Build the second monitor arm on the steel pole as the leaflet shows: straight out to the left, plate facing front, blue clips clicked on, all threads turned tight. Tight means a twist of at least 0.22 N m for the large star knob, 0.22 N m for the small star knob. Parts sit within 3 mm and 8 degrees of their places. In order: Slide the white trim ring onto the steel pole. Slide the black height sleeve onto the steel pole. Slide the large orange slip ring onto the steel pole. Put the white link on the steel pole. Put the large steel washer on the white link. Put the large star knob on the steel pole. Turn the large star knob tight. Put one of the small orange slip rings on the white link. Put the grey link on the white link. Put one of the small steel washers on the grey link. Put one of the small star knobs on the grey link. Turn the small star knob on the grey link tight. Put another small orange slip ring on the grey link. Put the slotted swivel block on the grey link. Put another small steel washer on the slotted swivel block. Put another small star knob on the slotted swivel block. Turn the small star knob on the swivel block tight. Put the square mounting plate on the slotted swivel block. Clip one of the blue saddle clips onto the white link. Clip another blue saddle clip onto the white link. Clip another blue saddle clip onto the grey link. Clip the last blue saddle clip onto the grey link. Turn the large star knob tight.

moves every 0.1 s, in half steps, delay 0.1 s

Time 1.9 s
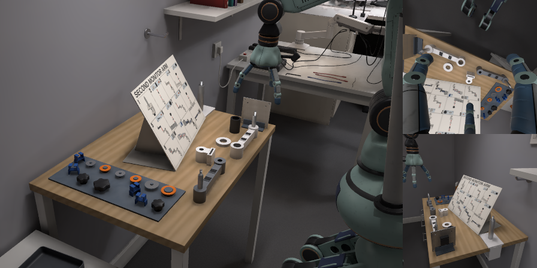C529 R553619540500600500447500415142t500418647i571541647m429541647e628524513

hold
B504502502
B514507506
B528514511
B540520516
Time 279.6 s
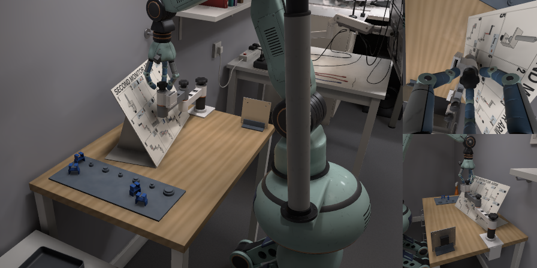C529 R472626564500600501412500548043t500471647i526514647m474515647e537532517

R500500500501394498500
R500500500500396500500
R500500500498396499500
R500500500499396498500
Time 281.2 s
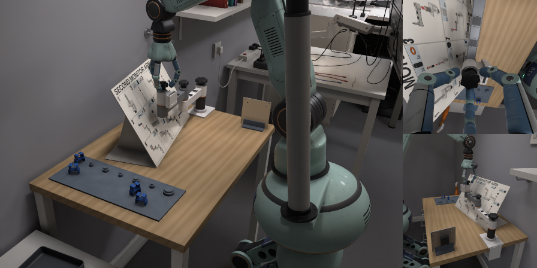C529 R472626564500600501571501429043t500471647i526514647m474515647e537532517

hold
R500500500t500506500i494497500m505497500
Rt500506500i494497500m505497500
Rt500505498i493496497m507496497
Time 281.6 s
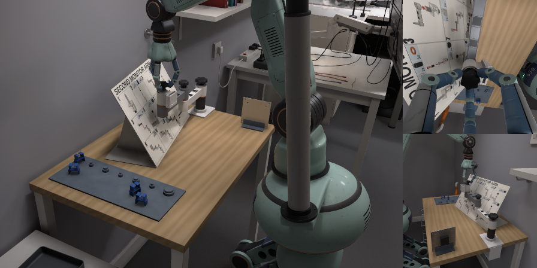C529 R472626564500600501571501429033t500476647i522512647m478513647e537532517

Rt500515493i480489489m520489489
Rt500524486i469483479m530482479
Rt500527484i466481475m533481476
Ri467481476
hold
Rt500525486
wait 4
R501498498
hold
hold
R499498498500544500500
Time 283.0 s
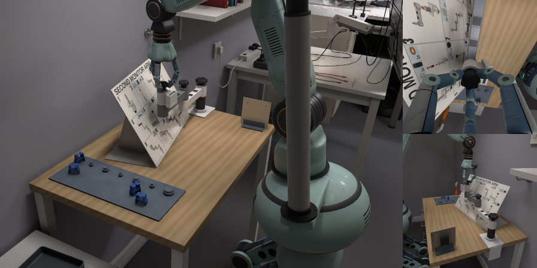C529 R472626564500600501571501429028t500479646i520511646m480512646e537532517

R499498498500588500500
R501498498501604502500
R501498498501606502500
R499498498500606500500i466483476m530480478
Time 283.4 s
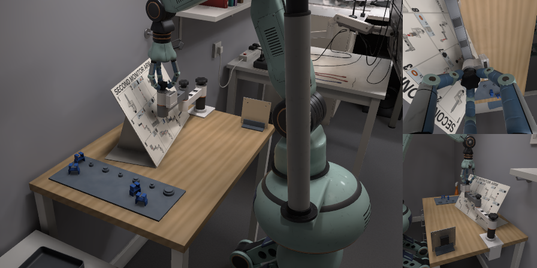C529 R472626564500600502516502401028t500478646i521510646m481512646e538532517

R498498499500604500500
R498498499499606502500
R499498498499606502500
R501498498500606500500
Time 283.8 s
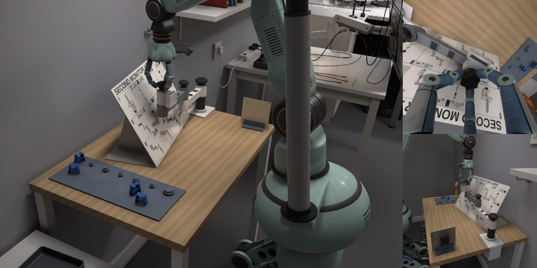C529 R472626564500600501449501414028t500478646i520510646m481511646e537532517

R499498498500606500500
R499498498502606501500
R501498498502602501500
R501498498499604502500
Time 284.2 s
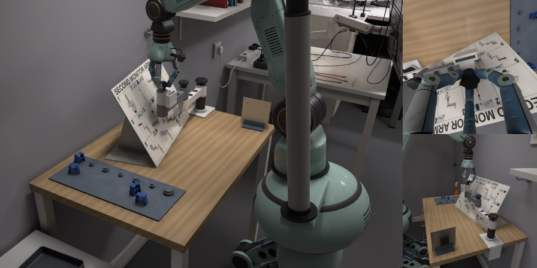C529 R472626564501600501403501476028t500478646i519511646m480511646e537532517

R500498500499606502500
R500496500500606500500
R498498499500604500500
R500498500501604502500
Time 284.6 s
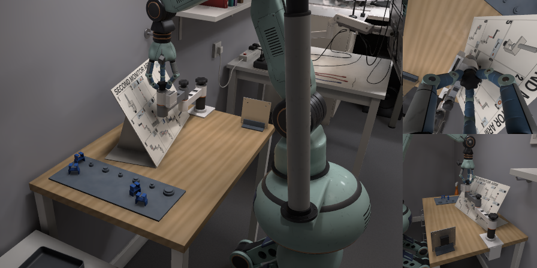C529 R472626564501600501415500552028t500478646i519511646m480511646e537532517

R501496498501606502500
R501498498500604500500
R500498500500604500500
R500498500500604500500
